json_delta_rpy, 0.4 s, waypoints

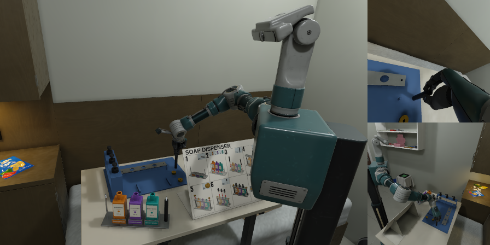R 503 -479 105, -1 0 -100, 22 -98 0, 6, tips 15 37 124, 23 58 125, 6 60 125, -10 40 61, -21 40 55. Base. Camera 137 634 741, 27 -90 -36, -95 -30 5

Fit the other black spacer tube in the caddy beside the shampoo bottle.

{"arm": {"position": {"x": -0.5, "y": -0.1, "z": 8.0}, "rotation": {"roll": -0.5, "pitch": 0.1, "yaw": 0.2}, "grip": 0.00, "thumb": {"thumb_x": 1.0, "thumb_y": 11.7, "thumb_z": -4.0}, "index": {"index_x": -1.2, "index_y": -5.8, "index_z": -2.1}, "middle": {"middle_x": -0.1, "middle_y": -6.7, "middle_z": -2.8}, "ring": {"ring_x": 0.0, "ring_y": 1.0, "ring_z": -3.9}, "little": {"little_x": -0.1, "little_y": 1.1, "little_z": -2.7}}, "base": {"forward": 0.2, "left": 0.1, "turn_left": 0.0}}
